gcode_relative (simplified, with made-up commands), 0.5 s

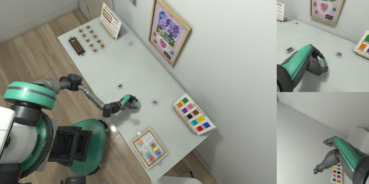R 516 -99 559, 67 72 17, 74 -65 -13, 96, tips 15 -12 123, 21 106 124, 4 106 125, -13 107 122, -28 104 102. L 518 315 50, 72 -3 -69, -5 -100 0, 16, tips 15 -24 124, 15 -64 126, 7 -44 67, -10 -40 59, -22 -41 54. Base. Camera 538 46 1004, -2 35 -94, 99 12 3

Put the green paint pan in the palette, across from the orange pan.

T2 G91 G1 X39.8 Y-84.4 Z12.3 A-0.3 B-6.1 C-18.4 S0.7
T2 M100 (ring) 0.3 -1.7 -0.8
